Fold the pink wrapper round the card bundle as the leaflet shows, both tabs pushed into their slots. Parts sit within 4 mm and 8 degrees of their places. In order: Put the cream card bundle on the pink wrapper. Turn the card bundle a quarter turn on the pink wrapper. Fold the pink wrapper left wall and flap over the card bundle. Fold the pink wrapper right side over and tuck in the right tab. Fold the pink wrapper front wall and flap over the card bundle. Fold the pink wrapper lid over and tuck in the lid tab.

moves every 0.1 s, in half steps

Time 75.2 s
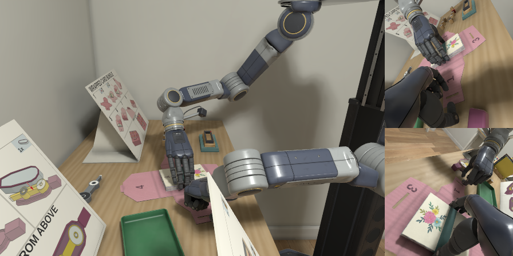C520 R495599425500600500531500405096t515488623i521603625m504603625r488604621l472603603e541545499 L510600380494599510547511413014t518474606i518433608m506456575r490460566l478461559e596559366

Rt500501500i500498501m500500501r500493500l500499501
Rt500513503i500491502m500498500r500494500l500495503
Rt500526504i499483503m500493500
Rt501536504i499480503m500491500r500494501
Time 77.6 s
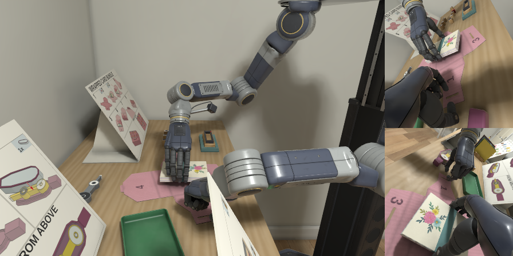C520 R495594425500600499502499400096t515489623i521601625m504601626r487601622l472598606e549549501 L510600380494599510547511413014t518474606i518433608m506456575r490460566l478461559e596559366

R503500500502536501500t500515503i500492502m500498500r501498500e531514500
R503500500502536501500t500513503i500493502
R503498500500536500500t500512503r500498500
R503498500500538500500
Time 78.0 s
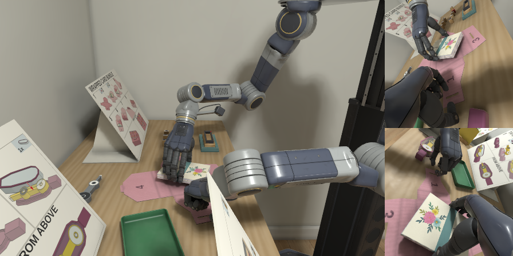C520 R495594426500600500470500405096t515489623i521602625m504602625r488601622l472598606e557553500 L510600380494599510547511413014t518474606i518433608m506456575r490460566l478461559e596559366

R501498498500538500500r500497501
R503500500500536500500t500521504i500488503m501496501r500496501
R503500500502536501500t500526504i499485503m501494501
R503500500502536501500t500527504m500492500
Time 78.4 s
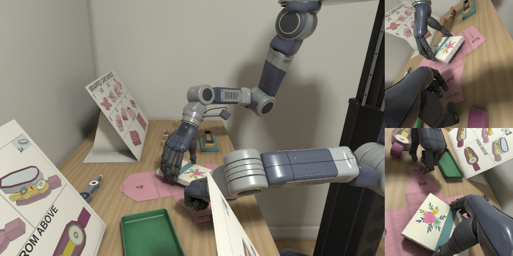C520 R495594426500600500447500415096t515490624i521602625m504602626r487601622l472598606e566558495 L510600380494599510547511413014t518474606i518433608m506456575r490460566l478461559e596559366

R503498500500536500500t500527504i499482502m500492500l500499501
R502498501500536500500t500526504i500483502
R502500501500536500500t500524504i500485502m500494500
R500500500500536500500t500521504i500488502
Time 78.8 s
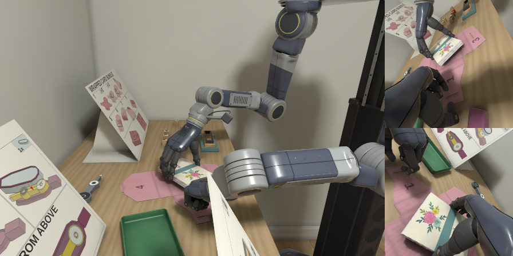C520 R495595426500600499423500436096t515489624i521600625m504601625r487601622l472597606e574561488 L510600380494599510547511413014t518474606i518433608m506456575r490460566l478461559e596559366

R501500498502536501500t500522504
R503498500502536501500
R504498501500538500500t500522504m500495501r500497500
R503500500500532500500
